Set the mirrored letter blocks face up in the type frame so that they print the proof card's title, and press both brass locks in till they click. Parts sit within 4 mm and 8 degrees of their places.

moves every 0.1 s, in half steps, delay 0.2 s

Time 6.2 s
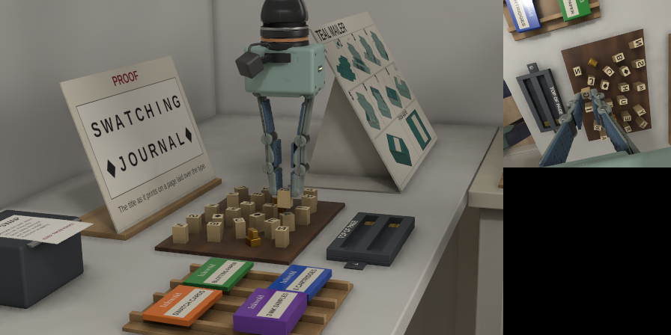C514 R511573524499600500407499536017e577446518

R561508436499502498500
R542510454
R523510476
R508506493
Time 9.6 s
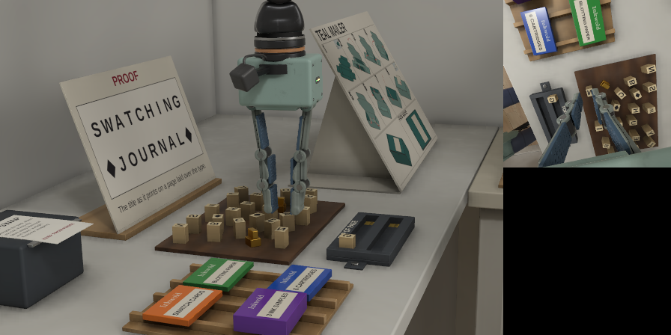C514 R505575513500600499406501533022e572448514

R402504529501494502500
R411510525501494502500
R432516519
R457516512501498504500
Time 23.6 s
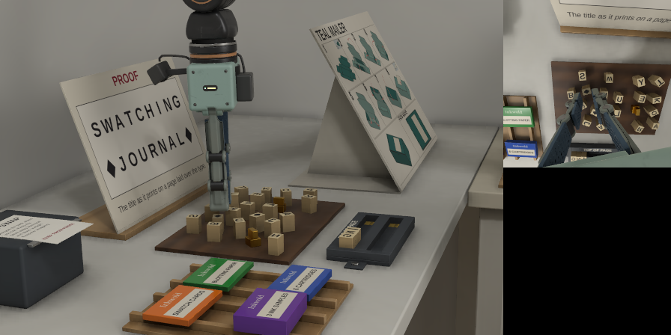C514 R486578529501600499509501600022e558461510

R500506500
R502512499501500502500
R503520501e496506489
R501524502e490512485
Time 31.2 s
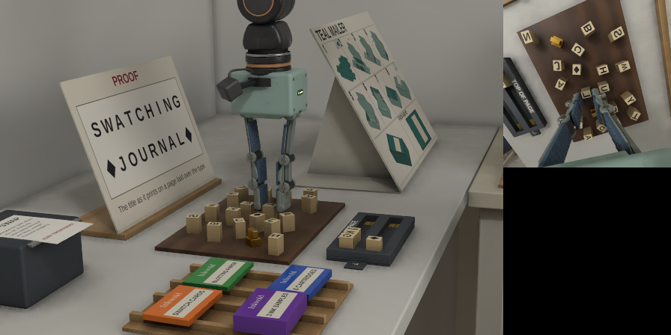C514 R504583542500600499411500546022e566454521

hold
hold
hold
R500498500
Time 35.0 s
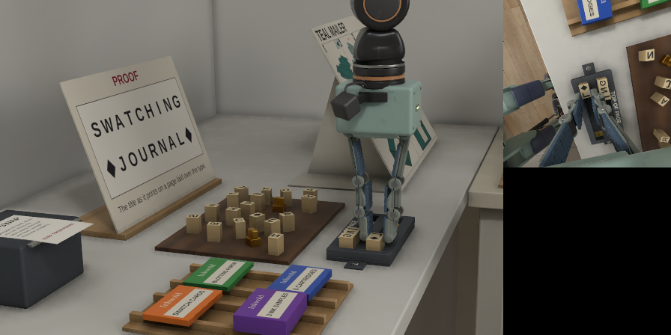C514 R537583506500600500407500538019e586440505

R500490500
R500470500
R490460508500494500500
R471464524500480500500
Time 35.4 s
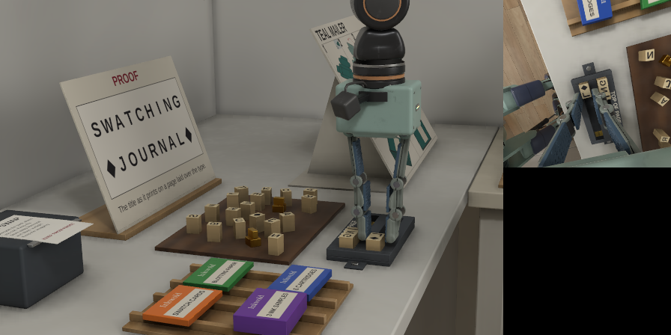C514 R537582506500600500407500538022e587439505

R448478543500464500500
R427492562500450500500
R416500573500442500500
R410502577500438500500
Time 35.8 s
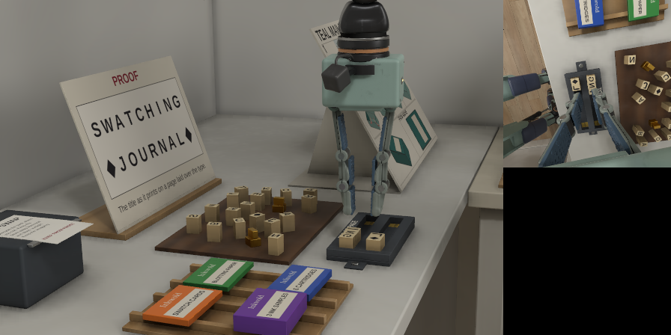C514 R531575511500600500403500523022e589438507

R422506566500446500500
R440518551501458502500
R463520531501474502500
R483510513
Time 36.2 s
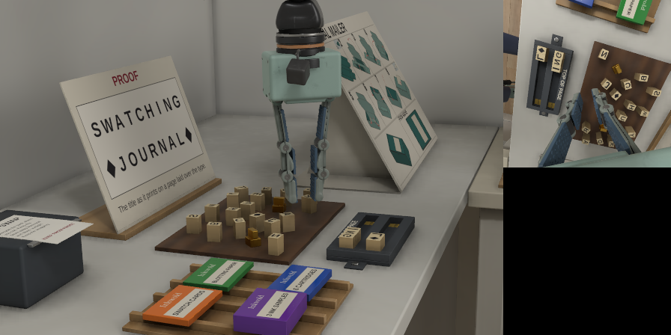C514 R513575527501600499402501480022e577446517

hold
hold
hold
R502508499
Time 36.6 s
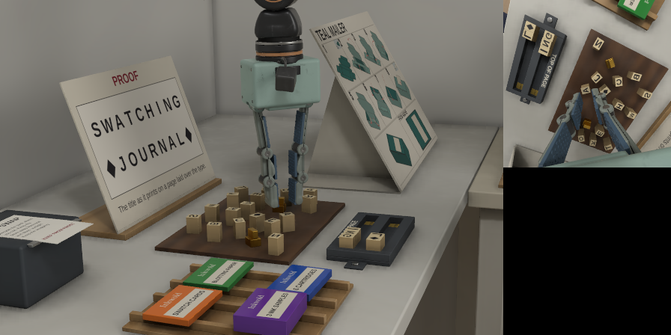C514 R508578531501600500405500469022e573449520

R501516497
R499524498
R500524500
R500516500
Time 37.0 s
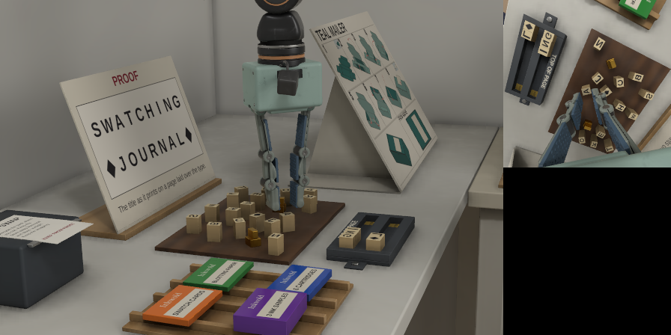C514 R509579531500600500405500469022e572450520

R500506500500500500489
hold
hold
hold
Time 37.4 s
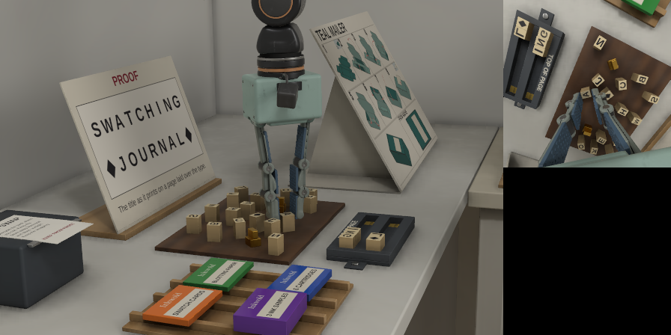C514 R508583531500600500405500469021e570451520

R500498500
R500488500
R500474500
R500464500
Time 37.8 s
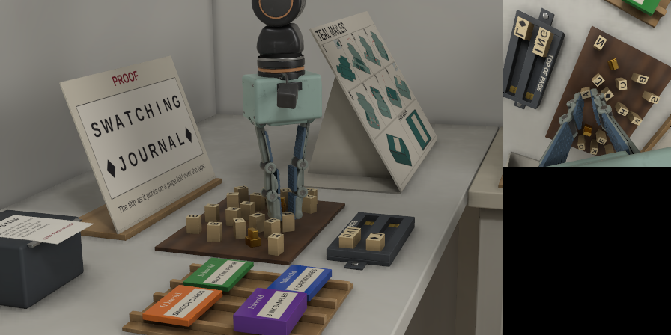C514 R508583531500600500405500469017e570451520

R502464499500496500500
R508472493500480500500
R518484487500460500500
R527488481500436500500e527484513
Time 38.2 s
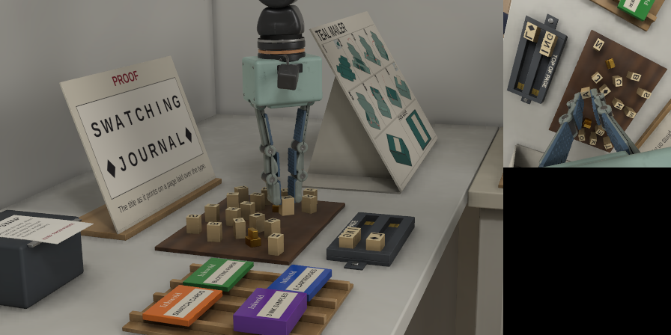C514 R509576531500600500405500468017e574448519

R536492476499420498500
R539496474499412498500
R541500472499410498500
R539500472499410498500
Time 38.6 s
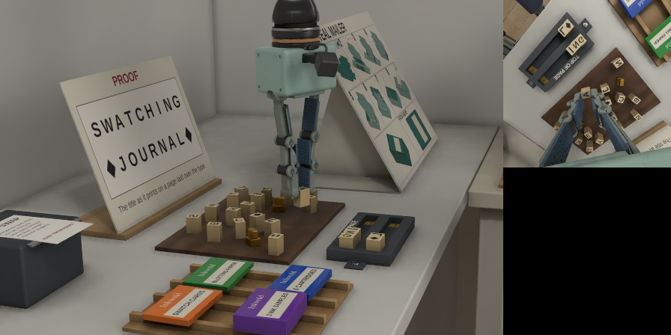C514 R514573527500600500429500430017e580444521

R539500472497410499500
R541500472497408499500
R539500472500410500500
R539500472500410500500
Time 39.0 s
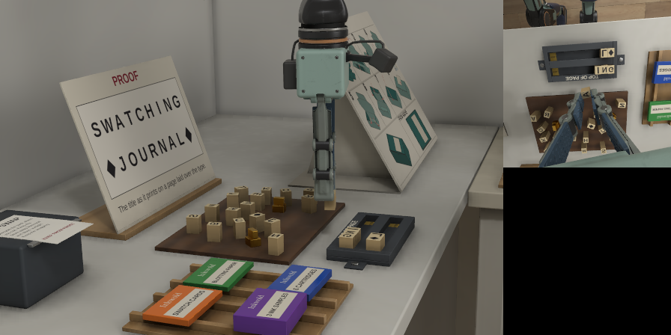C514 R523573521500600500490500401017e586441522

R541502472499410498500
R539504472499410498500
R538508475499414498500
R531510480497430499500
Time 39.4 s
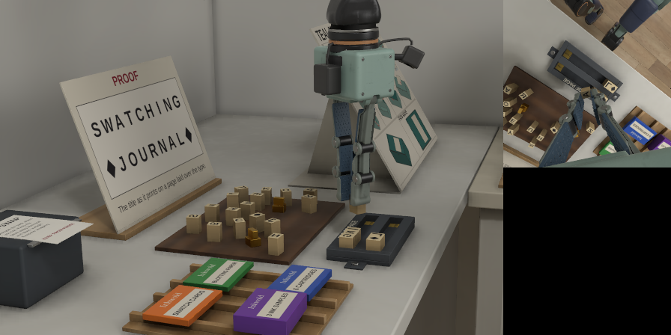C514 R531573514500600500556500417017e591439523

R522508485497450499500
R512506491500472500500
R505506496500488500500
hold
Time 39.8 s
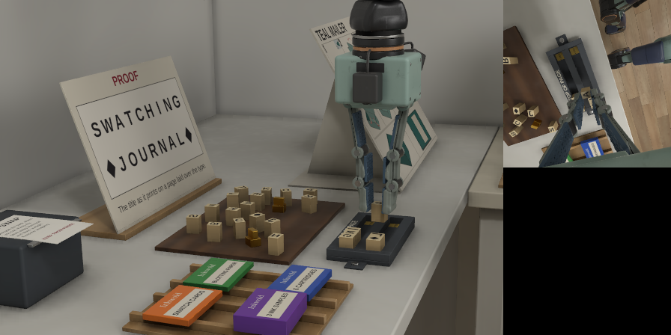C514 R538575509500600499590500457017e594438524

hold
hold
R500506500501500502500
R501512502
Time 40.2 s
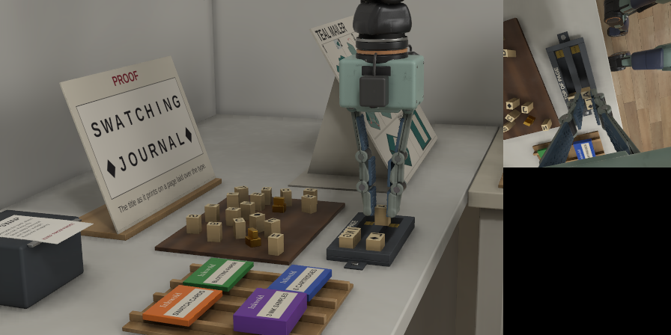C514 R539575509500600499593500462017e593438524

R501518502
R501522502
R500520500
R500516500
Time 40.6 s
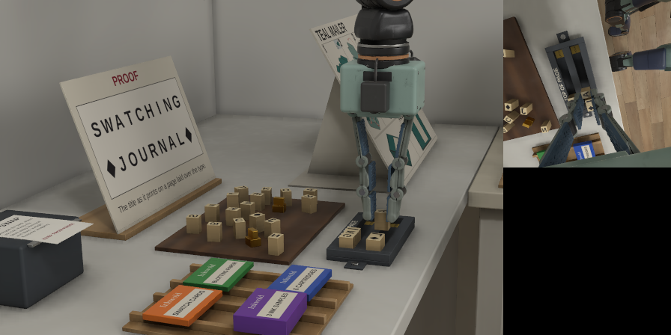C514 R539578509500600500593500462017e592439525

R500514500
R500514500
hold
hold
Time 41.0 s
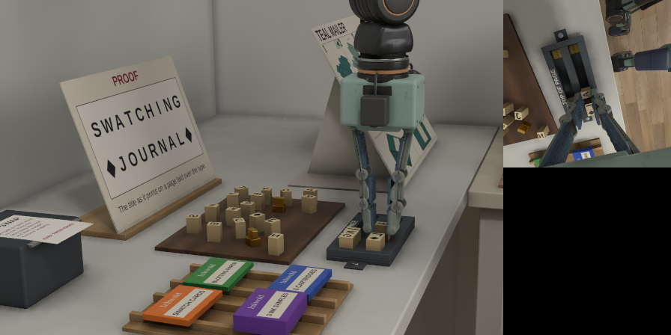C514 R539582509499600500593500462017e588441525

hold
R500500500500500500510
R500500500500500500505
hold
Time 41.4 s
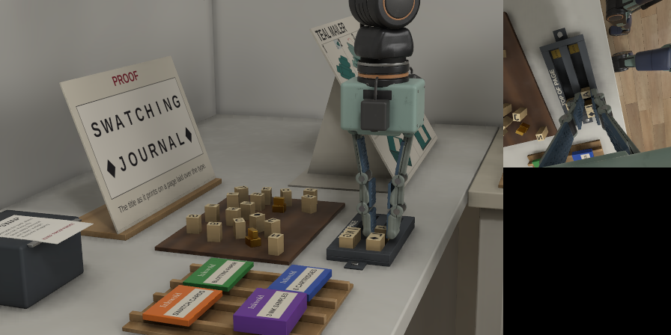C514 R539583509499600500593500462017e588441525

hold
R500488500
R500470500
R488462507
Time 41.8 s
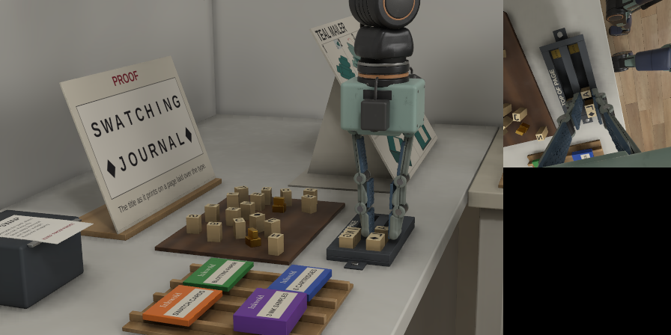C514 R539583509500600500593500462022e588441525

R465468520
R435480538500502500500e482516531
R410490556
R395498566500504500500
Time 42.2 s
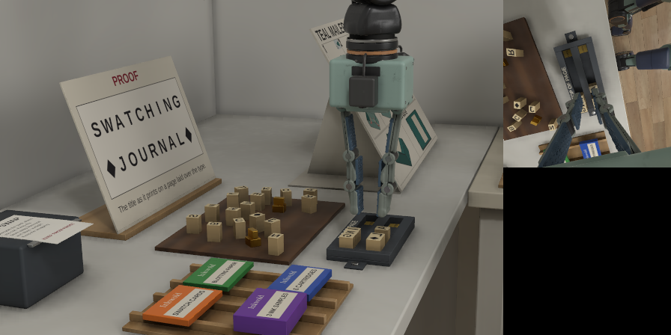C514 R534575512499600500593501462022e592439525

R391500567
R392502565500502500500
R391504567
R402510559501502502500
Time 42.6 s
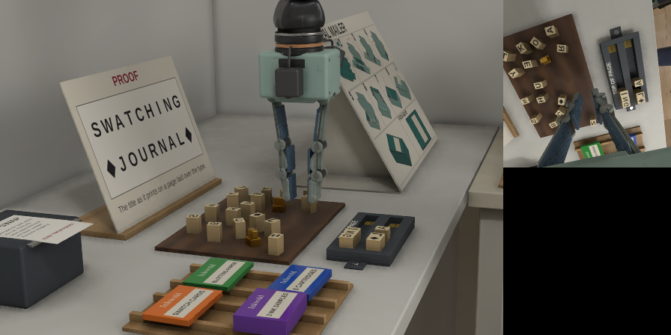C514 R511574527500600500592500460022e581448536

R427518543
R452516527503502503500
R480508510
hold
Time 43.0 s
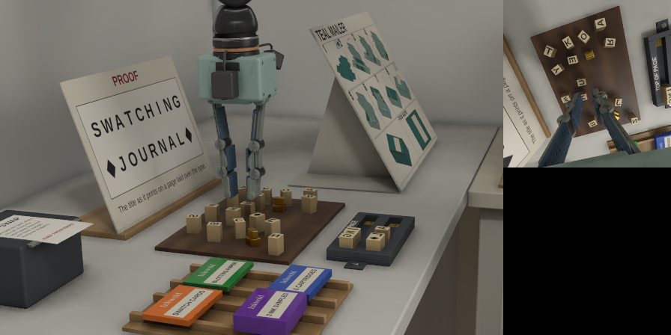C514 R492577539501600499591499458022e569461543

hold
hold
R500508500
R500518500
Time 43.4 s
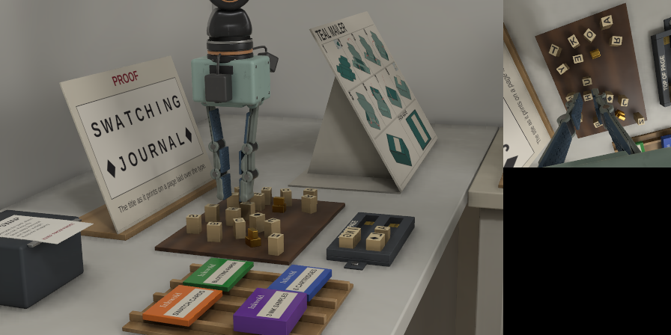C514 R491578539500600500591500458022e567463542

R500524500
R499522498
R499514498
R500506500
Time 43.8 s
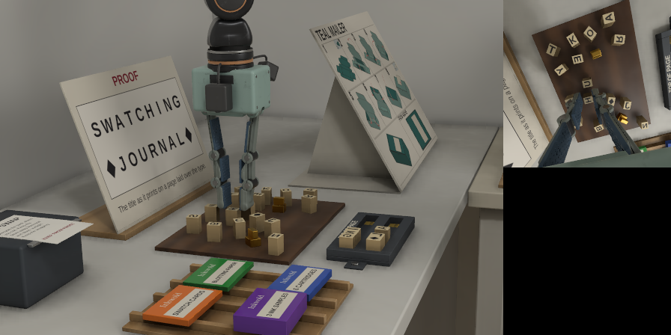C514 R491581539500600500591501458022e566464543

hold
hold
R500500500498500501489
hold
hold
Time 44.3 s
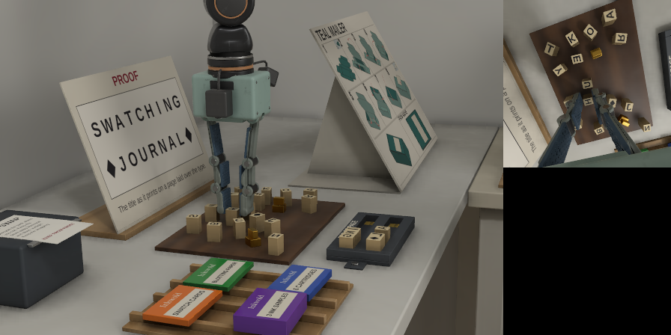C514 R491583539499600500591501458022e565465543

hold
R500498500
R500488500
R500476500
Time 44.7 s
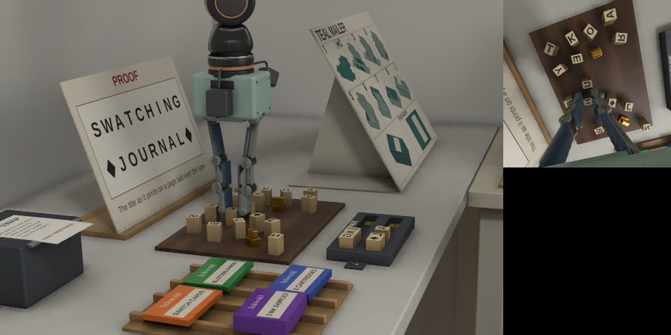C514 R491583539499600500591501458017e565465543

R500464500
R504462499
R522470490
R541478478
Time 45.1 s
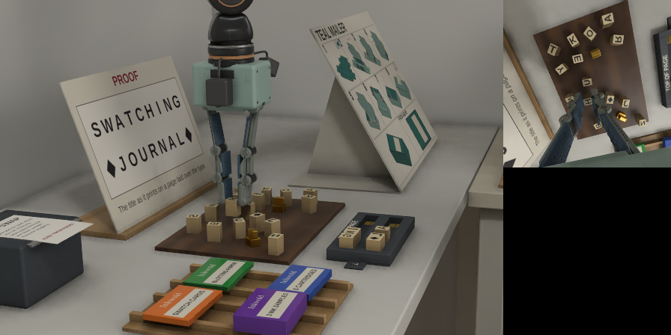C514 R491578539499600500591501458017e567462543

R566486464500498500500
R585494453
R594498449499496498500
R594500449
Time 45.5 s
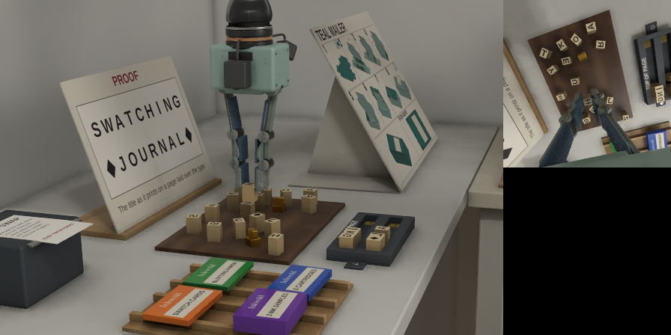C514 R500573534499600500591501459017e574455540

R594502449499498498500
R591504452499498498500
R573510461
R551516472499498498500
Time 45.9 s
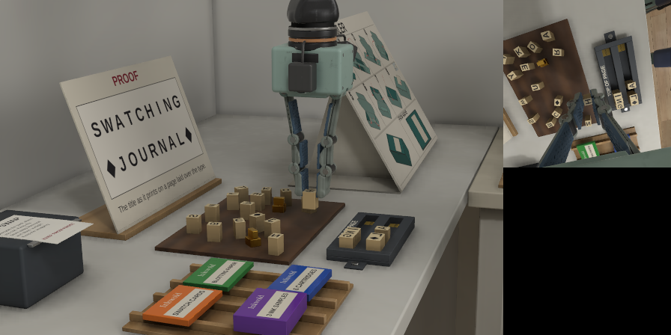C514 R520573523498600500592502461017e586444532

R526512484
hold
R500500500
hold
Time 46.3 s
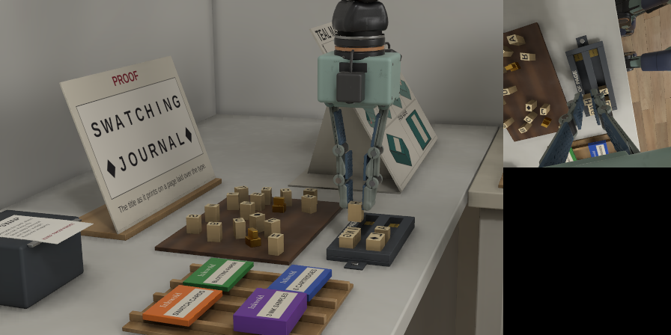C514 R532575516499600500592501462017e591440528

hold
R500506500
R500512500
R500520500
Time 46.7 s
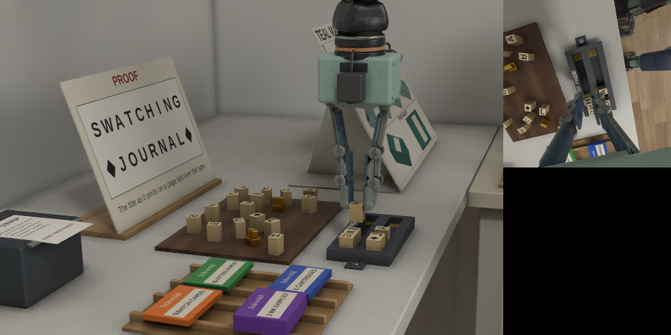C514 R532575516499600500592501462017e591440528

R500522500
R500520500
R499518498
R497516499
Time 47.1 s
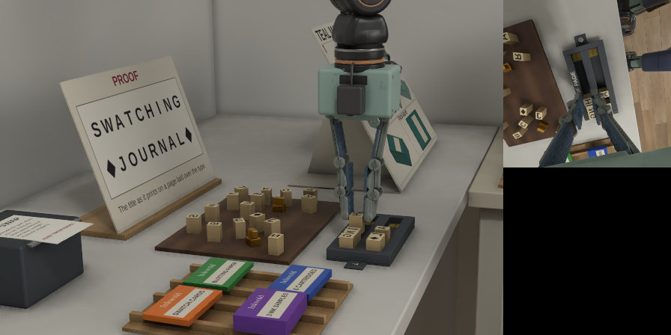C514 R532580516499600500592501462017e588442529

R499512498
R499506498
R500502500
hold
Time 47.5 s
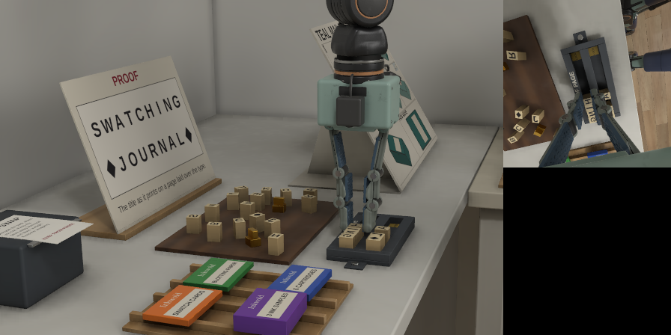C514 R532583516499600500592501462017e585443529

hold
R500500500500500500510
R500500500500500500505
hold
hold
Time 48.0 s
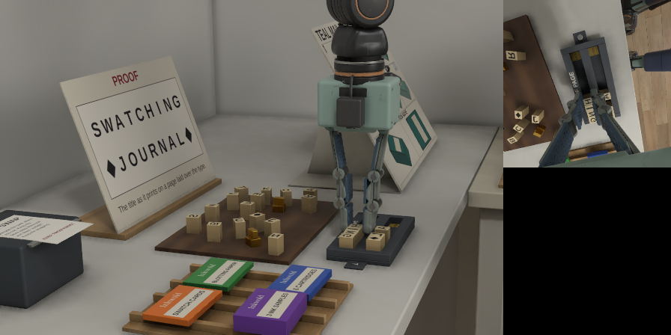C514 R532583516499600500592501462019e585443530

R500488500
R500468500
R485460501500510500500
R460466507500526500500
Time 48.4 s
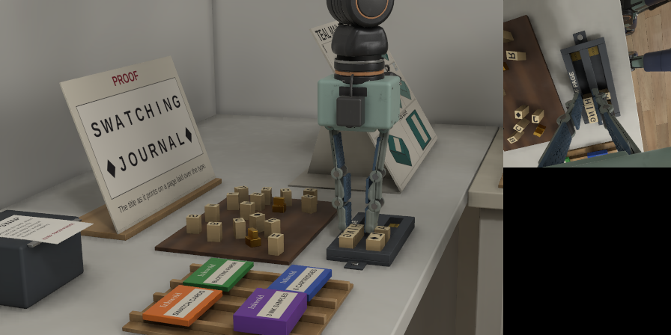C514 R532582516499600500592501462022e586443529

R428480513499548498500
R398492518499570498500e440536510
R381500520500582500500
R376502522501586502500
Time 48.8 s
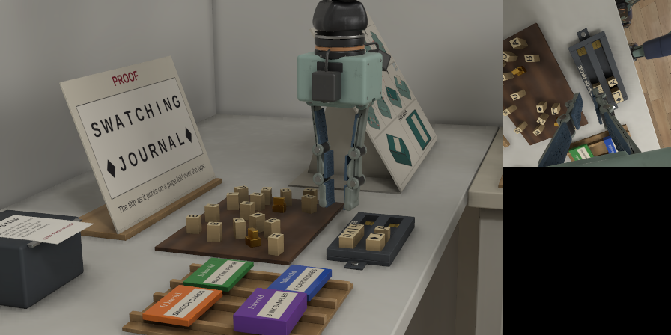C514 R523575517499600500583501444022e586443529

R388506519501576502500
R414518516501558502500
R448520509501536502500
R478510504501516502500
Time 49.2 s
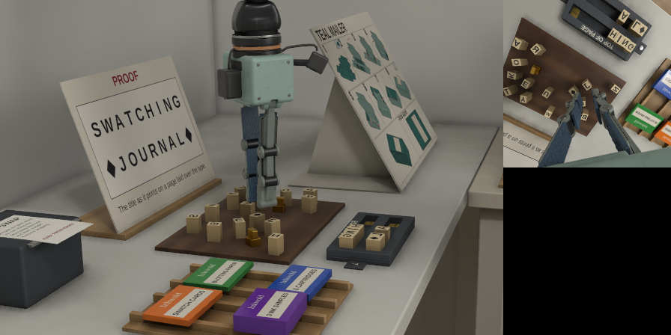C514 R498575522500600500535500406022e569454529

hold
hold
hold
R499508498
